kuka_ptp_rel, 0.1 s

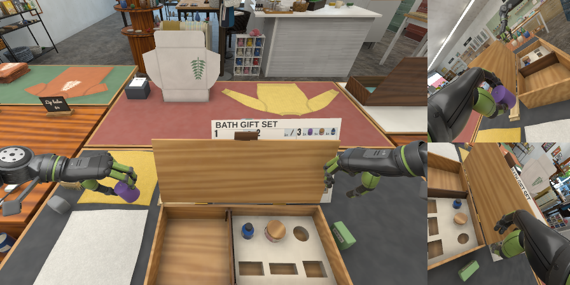R joints 84 91 -83 123 99 -54 -15, 381 -310 233, 1 1 -100, 71 70 1, 30, tips 15 24 124, 24 70 126, 6 69 125, -10 40 66, -21 39 59. L joints 54 79 -69 105 147 -50 -84, 404 239 198, 10 -46 -88, -20 86 -47, 38, tips 15 -19 124, 23 -71 126, 6 -71 125, -10 -43 56, -22 -42 51. Torso joints 466. Base. Head 0 43. Camera 104 1 640, 73 0 -68, 0 -100 0

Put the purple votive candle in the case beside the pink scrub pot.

R: PTP_REL {A1 0.01, A2 0.01, A3 0.01, A4 0.05, A5 -0.03, A6 -0.01, A7 0.05}
R: GRIP(30.7)
L: PTP_REL {A1 0.54, A2 -1.06, A3 -0.90, A4 3.88, A5 -4.44, A6 4.59, A7 5.42}
L: GRIP(22.7)
